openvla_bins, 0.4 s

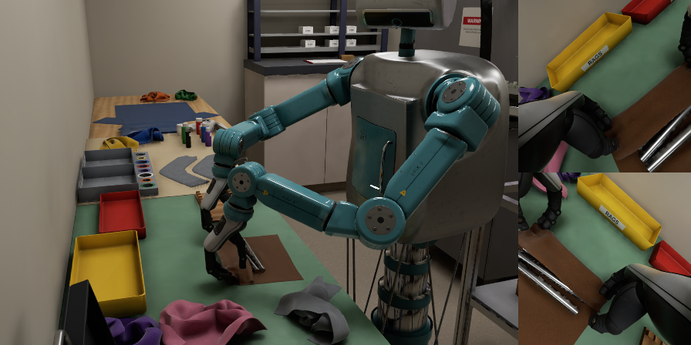R -81 144 1341, 42 85 33, -86 48 -13, 40, tips 15 19 124, 21 74 125, 4 75 125. L -59 215 1146, 33 84 43, 90 -41 11, 27, tips 15 -26 124, 21 -67 126, 4 -68 125. Base. Camera 589, 0 -95 -31

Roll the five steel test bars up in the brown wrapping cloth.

128 128 128 128 128 128 106 128 128 128 128 128 128 128 128 128 130 114 124 132 133 116 106 128 130 128 128 126 128 128 127 128 128 128 128
